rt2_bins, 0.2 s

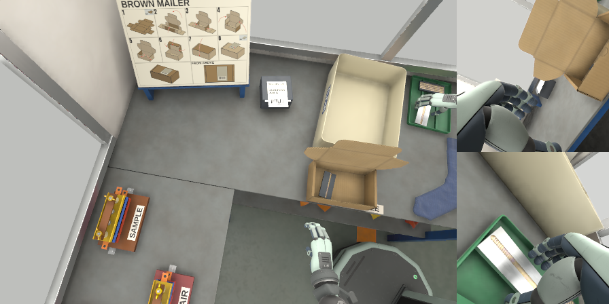R 508 -557 844, 9 -5 -99, 96 27 7, 55, tips 13 6 104, 17 73 106, 3 73 105, -10 74 102. L 589 178 1001, 43 -22 -88, -46 78 -42, 56, tips 12 -5 104, 18 -74 105, 3 -73 105, -10 -74 102. Base. Camera 748 354 1827, 22 -24 -94, -75 -66 0

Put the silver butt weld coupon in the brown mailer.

0 125 140 127 126 138 133 79 128 128 128 128 128 128 128 128 128 128 128 128 128 128 128 128 128 128 78 128 128 128 128 128 128 128 128 128 128 128 128 128 128 128
